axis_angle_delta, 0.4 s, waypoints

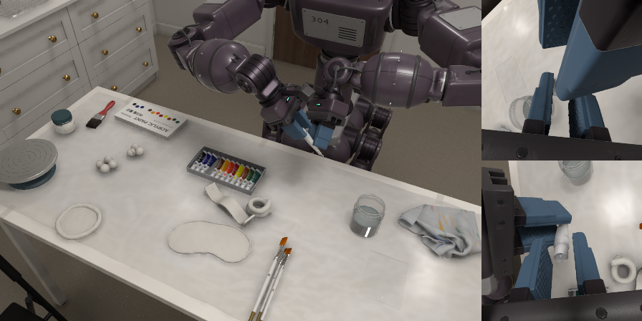R 709 68 260, -13 64 -75, 99 0 -16, 24. L 693 109 222, 72 2 -70, -49 -70 -52, 19. Camera 1417 254 849, -65 -31 -69, -44 90 0

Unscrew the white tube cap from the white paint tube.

right position: 0.0 0.0 0.0; rotation: -0.12 0.64 -0.76 48.2
left position: 0.0 0.0 0.0; rotation: -0.72 -0.69 0.10 0.2; gripper: 1.7
